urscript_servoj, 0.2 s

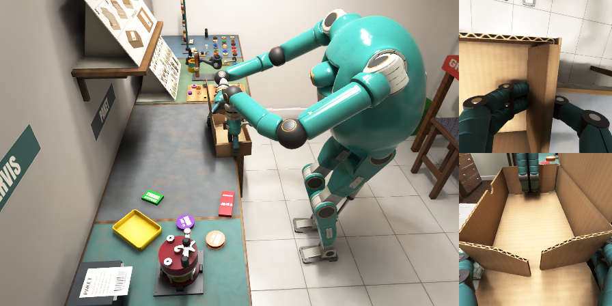R joints 52 40 -37 65 115 -70 0, 516 -102 26, -7 87 -49, 100 8 0, 126, tips 0 -81 142, 12 81 142, -12 79 144. L joints 71 33 -57 85 61 -99 -24, 490 107 27, -3 13 -99, -10 99 14, 14, tips 0 15 143, 12 -16 145, -12 -16 145. Torso joints 454. Base. Camera 550 1109 838, -3 -77 -63, -100 4 0
servoj([0.9000, 0.6963, -0.6442, 1.1285, 2.0044, -1.2196, 0.0044]) # right
rq_move(0) # right
set_thumb([0.000, -0.081, 0.142]) # right
set_index([0.012, 0.081, 0.142]) # right
set_middle([-0.012, 0.079, 0.144]) # right
servoj([1.2446, 0.5701, -1.0020, 1.4889, 1.0573, -1.7340, -0.4125]) # left
rq_move(228) # left
set_thumb([0.000, 0.015, 0.143]) # left
set_index([0.012, -0.016, 0.145]) # left
set_middle([-0.012, -0.016, 0.145]) # left
set_torso([0.454])
set_base([0.000, 0.000, 0.0000])

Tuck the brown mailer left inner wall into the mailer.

servoj([0.9000, 0.6945, -0.6450, 1.1286, 2.0044, -1.2197, 0.0038]) # right
set_thumb([0.000, -0.080, 0.142]) # right
set_index([0.012, 0.079, 0.143]) # right
set_middle([-0.012, 0.078, 0.144]) # right
servoj([1.2440, 0.5710, -1.0014, 1.4942, 1.0559, -1.7322, -0.4093]) # left
rq_move(255) # left
set_thumb([0.000, -0.002, 0.135]) # left
set_index([0.012, -0.003, 0.140]) # left
set_middle([-0.012, -0.003, 0.140]) # left
